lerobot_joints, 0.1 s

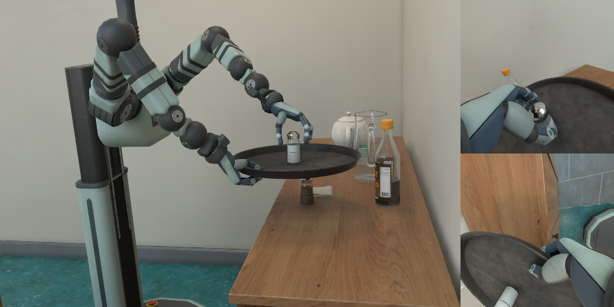R joints 149 38 -16 124 -22 6 109, 510 -278 942, 84 53 -10, -7 -9 -99, 0, tips 13 37 102, 18 47 105, 4 47 105, -11 48 102. L joints 127 -17 47 74 27 -1 26, 584 -185 1003, 8 -50 -86, -100 -4 -6, 54, tips 12 -6 104, 18 -72 105, 3 -73 105, -11 -73 102. Torso joints 691. Camera 772 -1502 1295, -26 94 -23, 97 25 -8
{"right_j1.pos": 149.4, "right_j2.pos": 38.0, "right_j3.pos": -15.8, "right_j4.pos": 124.3, "right_j5.pos": -21.6, "right_j6.pos": 6.3, "right_j7.pos": 108.8, "right_grip.pos": 0, "right_thumb_x.pos": 13.1, "right_thumb_y.pos": 37.0, "right_thumb_z.pos": 102.3, "right_index_x.pos": 18.1, "right_index_y.pos": 47.0, "right_index_z.pos": 105.0, "right_middle_x.pos": 3.5, "right_middle_y.pos": 47.3, "right_middle_z.pos": 105.1, "right_ring_x.pos": -10.9, "right_ring_y.pos": 47.7, "right_ring_z.pos": 102.0, "left_j1.pos": 127.3, "left_j2.pos": -16.7, "left_j3.pos": 47.1, "left_j4.pos": 73.7, "left_j5.pos": 27.1, "left_j6.pos": -0.8, "left_j7.pos": 26.3, "left_grip.pos": 67, "left_thumb_x.pos": 12.4, "left_thumb_y.pos": -6.0, "left_thumb_z.pos": 104.2, "left_index_x.pos": 17.8, "left_index_y.pos": -72.3, "left_index_z.pos": 105.2, "left_middle_x.pos": 3.5, "left_middle_y.pos": -72.7, "left_middle_z.pos": 105.1, "left_ring_x.pos": -10.7, "left_ring_y.pos": -72.6, "left_ring_z.pos": 102.4, "t1.pos": 690.9}

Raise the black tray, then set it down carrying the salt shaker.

{"right_j1.pos": 149.4, "right_j2.pos": 39.0, "right_j3.pos": -16.0, "right_j4.pos": 124.4, "right_j5.pos": -22.6, "right_j6.pos": 6.4, "right_j7.pos": 108.1, "right_grip.pos": 0, "right_thumb_x.pos": 17.0, "right_thumb_y.pos": 65.2, "right_thumb_z.pos": 84.7, "right_index_x.pos": 16.1, "right_index_y.pos": 20.0, "right_index_z.pos": 88.0, "right_middle_x.pos": 4.5, "right_middle_y.pos": 30.3, "right_middle_z.pos": 94.1, "right_ring_x.pos": -9.7, "right_ring_y.pos": 40.5, "right_ring_z.pos": 99.2, "left_j1.pos": 128.0, "left_j2.pos": -16.5, "left_j3.pos": 47.5, "left_j4.pos": 74.1, "left_j5.pos": 27.4, "left_j6.pos": -1.1, "left_j7.pos": 26.5, "left_grip.pos": 68, "left_thumb_x.pos": 12.2, "left_thumb_y.pos": -5.8, "left_thumb_z.pos": 104.1, "left_index_x.pos": 17.7, "left_index_y.pos": -72.9, "left_index_z.pos": 105.4, "left_middle_x.pos": 3.5, "left_middle_y.pos": -72.5, "left_middle_z.pos": 105.0, "left_ring_x.pos": -10.6, "left_ring_y.pos": -72.8, "left_ring_z.pos": 102.4, "t1.pos": 691.1}
